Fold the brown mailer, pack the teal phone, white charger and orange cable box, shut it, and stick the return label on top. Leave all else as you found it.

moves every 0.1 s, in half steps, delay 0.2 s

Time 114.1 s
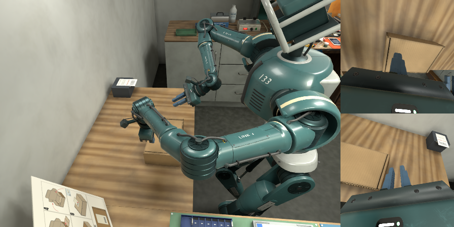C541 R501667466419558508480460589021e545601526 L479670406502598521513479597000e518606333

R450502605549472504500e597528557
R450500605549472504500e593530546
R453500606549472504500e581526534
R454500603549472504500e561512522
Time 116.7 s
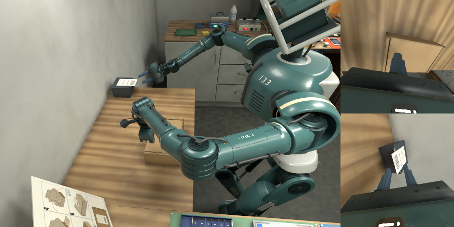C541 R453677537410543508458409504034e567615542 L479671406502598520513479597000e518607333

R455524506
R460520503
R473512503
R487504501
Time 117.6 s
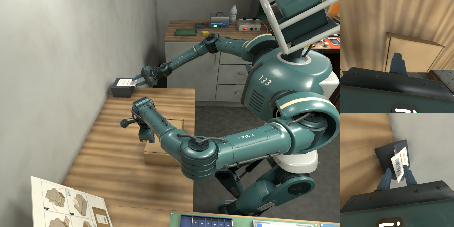C541 R442683538410542508458409504034e557623536 L479671406502598520513479597000e518607333

hold
R500500500
hold
hold
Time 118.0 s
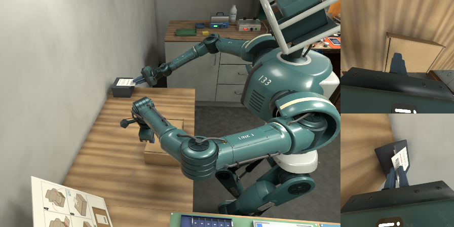C541 R442683538410542508458409504004e558623536 L479671406502598520513479597000e518607333

hold
R504512500
R506500500
R510476498
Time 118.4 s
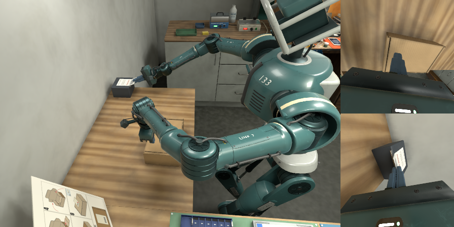C541 R442681538409540508460408504000e558623536 L479671406502598520513479597000e518607333

R518446497
R520440501
R509472501
hold
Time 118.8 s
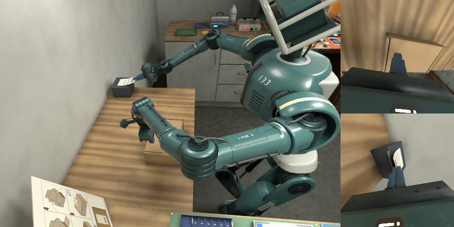C541 R444673538409542508459409504000e560613539 L479670406502598520513479597000e518607333

hold
hold
R517484493
R534468484e526458515 Le501500502
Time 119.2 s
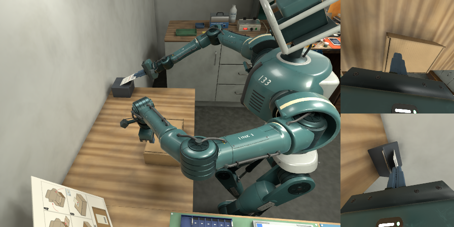C541 R445672538410542508458409504000e560613539 L479671406503598520513479597000e518607333

R552458463e541456520
R564460441e554480525
R566478423e548502521
R557488412500502500500
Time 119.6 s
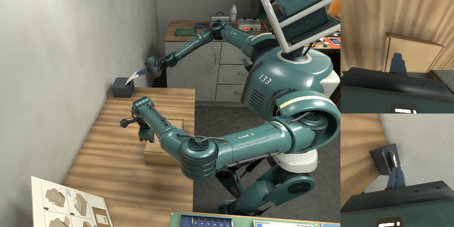C541 R451666534409542508458409504000e566606542 L479670406502598520513479597000e518607333

R553498403
R552500401
R553502403
R551500403500500500500e473498487
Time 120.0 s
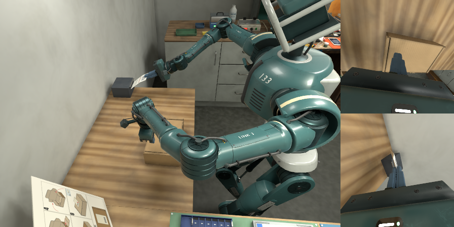C541 R466662513410542509458409504000e573607545 L479671406503598520513479597000e518607333

R551500403
R550500401500502500500
R552502401
R551502403e433508463
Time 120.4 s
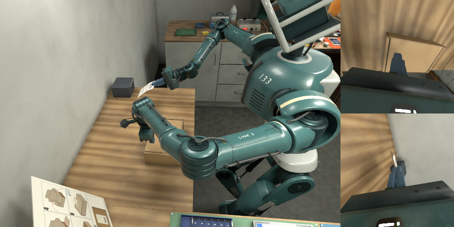C541 R476662494410542509458409504000e568607543 L479671406503598520513479597000e518607333

R551502403e425510449
R551500403502502499500e418516438
R553500403e416522428
R551502403e418528412
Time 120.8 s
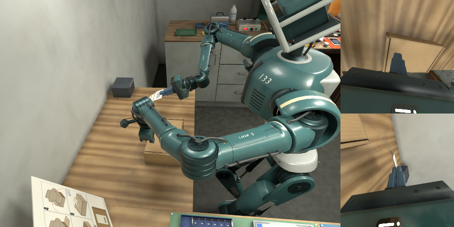C541 R489662470410542510458409505000e550610531 L479671406502598520513480597000e518607333

R548506400
R541512399
R529528402
R519540405e459552391
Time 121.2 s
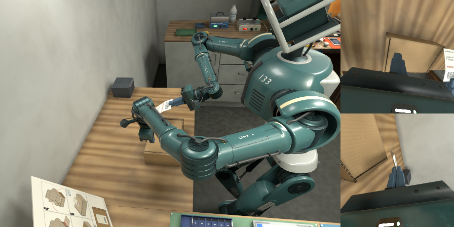C541 R499662452410542511458409505000e537615516 L479670406502598520513479597000e518607333

R511536426e476540415
R504530451e488526444 L501500502
R500532478 L502502516
R500538494 L503502533
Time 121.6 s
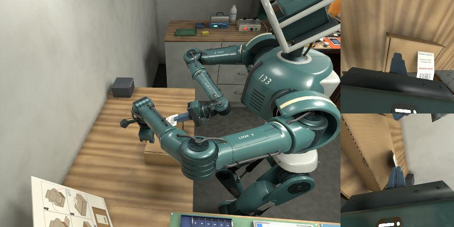C541 R504669433410542511458409505000e528626495 L479671406502598520513479597000e518607333

R500536500 L507504553
R500528500 L510506567500498500500
R500516500 L510508572e488502559
L509514570e489504558
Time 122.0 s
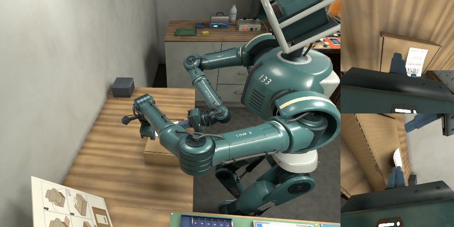C541 R504677430410542511458409505000e528631491 L480671413503598520513479597000e517608338

L510526565e493512557
L509540554e496520549
L507538532
L503530512
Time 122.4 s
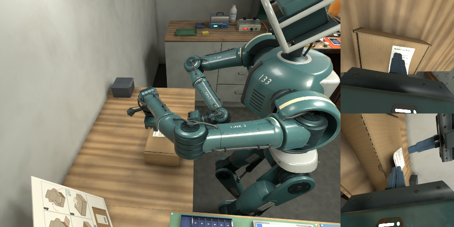C541 R504679430410542511458409505000e528632491 L482675428503598520512480597000e514610351

L500524500
L499518498
L499516498
hold
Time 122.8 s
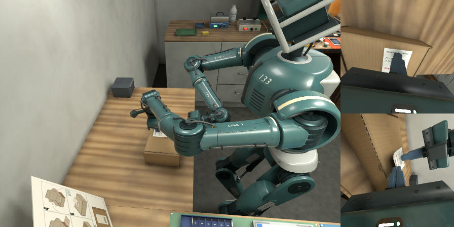C541 R504679430410542511458409505000e528631491 L483681432503598521512479597000e514613355

hold
R500500500500500500512
hold
hold
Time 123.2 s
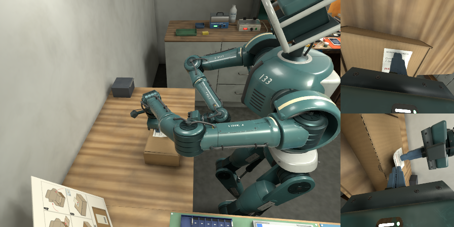C541 R504679430410542511458409505000e528631491 L483681432502598521512479597000e514613355

hold
R510496498
R533490495
R540482518497502486500
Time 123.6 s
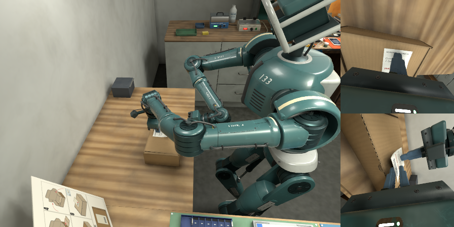C541 R505678430410542511458409505012e528632491 L483681432502598521512479597000e514613355

R529476564490506465500
R513472599486510450500e539448637
R499478608483512444500e562436650
R489480609483512444500e584436647 L507504497487500501500
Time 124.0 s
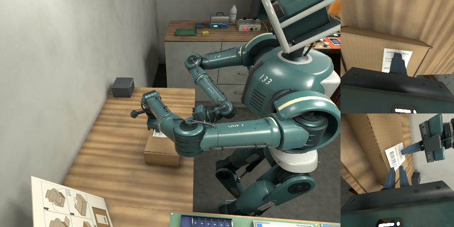C541 R512674438419557511444418510012e533627506 L483681433502598521512479597000e514614355

R485482610483510444500e600442627 L520488496465500504500
R485482606483508453500e602452601 L534482494463500504500
R486480607487508462500 L546486492480500504500
R486484592492506475500 L542508491494500500500
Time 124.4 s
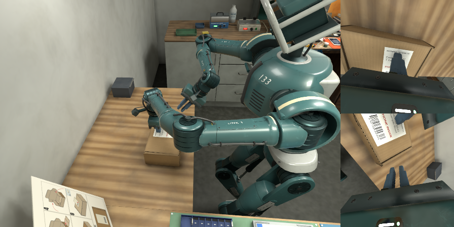C541 R510670458445583509420445522012e547617528 L485681432501600509512491599000e514611360

R488488565495502489500 L519526494
R494494539 L504528500
L501514502
R499502503 L507502501
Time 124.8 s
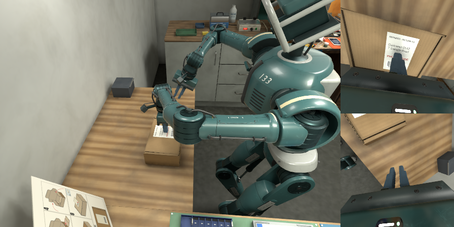C541 R507666479463593504412463528012e565612542 L492682431500600500512500599000e514609361

R498504501 L521484498
L537476496
L547484494
L541510494e501492491
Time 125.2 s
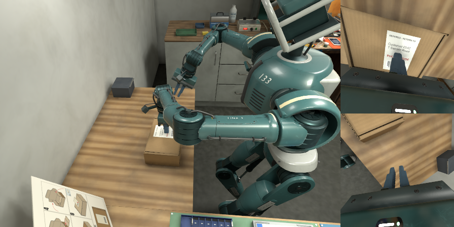C541 R506667480463593504412463528012e566612542 L495680431500600500512500599000e514607360

Re497496499 L520532496
L504530500
L500514500
hold
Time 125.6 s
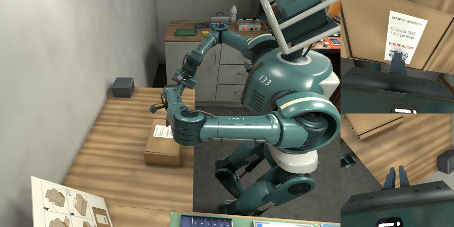C541 R507667480463593505412463528012e565612542 L502682430500600500512500599000e514607359

hold
hold
hold
hold
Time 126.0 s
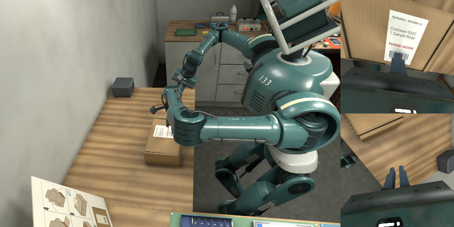C541 R507666480462593504412463528012e565611542 L502682430499600500512500599000e514607359

hold
R496500502
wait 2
R498502501
hold
R498502501499500498518 L500510500499500498530
L500492500
L500468500
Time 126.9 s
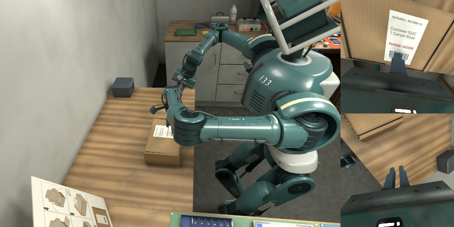C541 R506666480462593504412463528012e565611542 L502682430499600500512500599000e514607359

L504436488
L510422468
L520438438e509458433
L528464415e515468411
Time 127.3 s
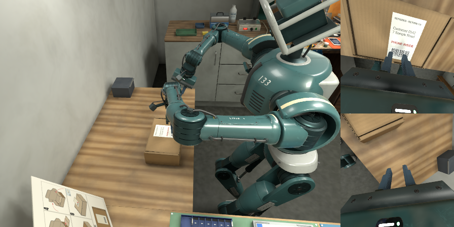C541 R506667480463593504411464528030e565611542 L502673428500600500512500599030e515601354

L530480405e521480405
L531484401e529486402
L532484400
L532484400
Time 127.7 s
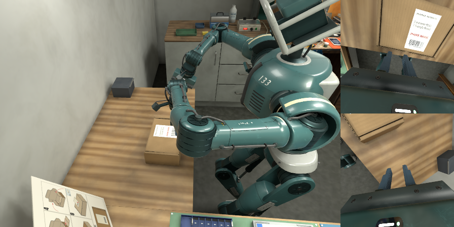C541 R506667480463593504411464528030e565611542 L508665410500600501512499599030e519596334

L533484402
L532484405
L525488425
L516492450
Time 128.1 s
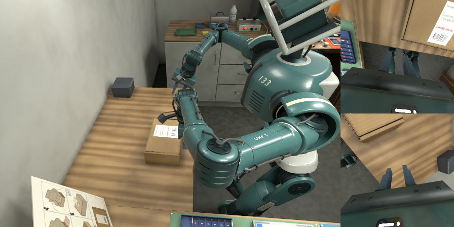C541 R506667480463593504411464528030e565611542 L515662389499600501512499599030e530596313

L508498477
L501500493
hold
hold
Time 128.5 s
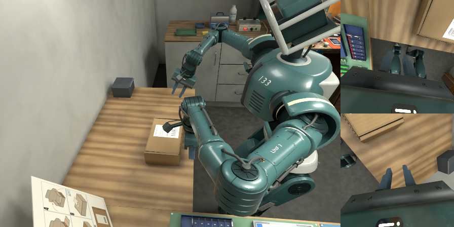C541 R506667480463593504411463528030e565611542 L518660380500600500512500599030e535596307

hold
hold
R502500499
hold
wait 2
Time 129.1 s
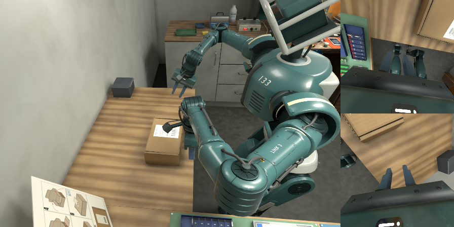C541 R506667480463593504411464528030e565611542 L518660380500600500512500599030e535596307

hold
hold
hold
hold
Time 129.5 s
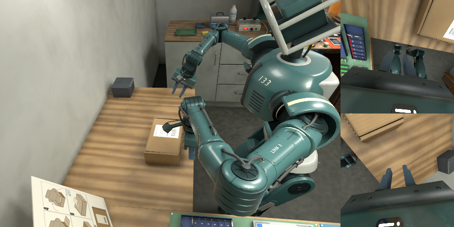C541 R506667480463593504411463528030e565611542 L518660380500600500512500599030e535596307

hold
hold
hold
hold
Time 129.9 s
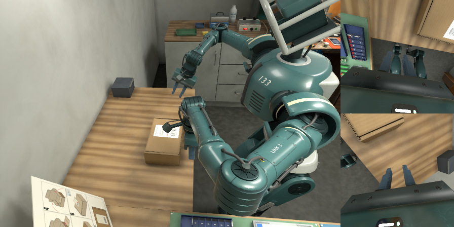C541 R506667480463593504411463528030e565611542 L518660380500600500512500599030e535596307

done
